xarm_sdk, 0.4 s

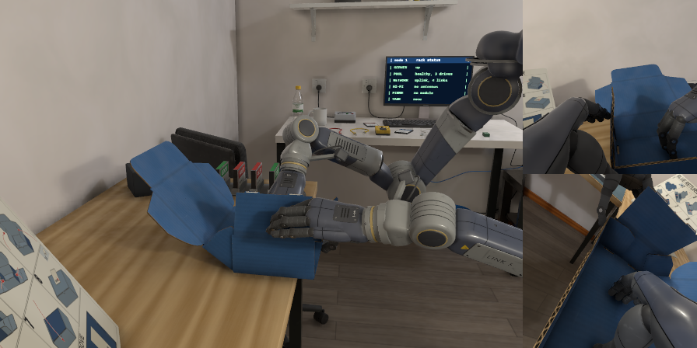R 504 -56 816, 2 0 -100, 15 99 1, 74, tips 11 3 124, 20 92 125, 3 92 125, -12 92 122, -28 93 107. L 464 107 890, 56 -48 -68, -82 -20 -53, 89, tips 14 5 123, 20 -98 126, 4 -102 125, -13 -108 121, -28 -105 102. Base. Camera 391 929 1238, 17 -95 -27, -98 -17 -1
right.set_servo_cartesian([503.8, -56.0, 816.4, 179.6, 1.0, 171.4])
right.set_gripper_position(658)
right.move_thumb(11.3, 2.5, 123.7)
right.move_index(19.8, 91.8, 125.2)
right.move_middle(3.0, 91.8, 124.5)
right.move_ring(-12.4, 92.3, 121.7)
right.move_little(-28.0, 93.3, 107.4)
left.set_servo_cartesian([464.3, 107.4, 890.4, -141.7, -30.5, -98.2])
left.set_gripper_position(792)
left.move_thumb(13.5, 4.7, 123.2)
left.move_index(20.0, -97.7, 126.4)
left.move_middle(3.9, -102.0, 125.5)
left.move_ring(-12.7, -108.1, 120.6)
left.move_little(-28.3, -105.2, 101.7)
base.move(0.0, 0.0, 0.0)

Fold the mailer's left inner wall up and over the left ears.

right.set_servo_cartesian([501.0, -56.0, 806.8, 180.4, 0.0, 171.7])
right.set_gripper_position(651)
right.move_thumb(14.8, 2.9, 124.1)
right.move_index(20.6, 90.6, 124.9)
right.move_middle(3.7, 91.6, 125.1)
right.move_ring(-12.5, 92.2, 121.7)
left.set_servo_cartesian([489.8, 99.0, 888.8, -153.3, -25.0, -98.7])
left.set_gripper_position(846)
left.move_thumb(15.7, 13.4, 122.4)
left.move_index(21.6, -109.3, 122.9)
left.move_middle(3.9, -107.2, 124.3)
left.move_ring(-12.7, -104.1, 121.6)
left.move_little(-28.3, -102.2, 103.7)
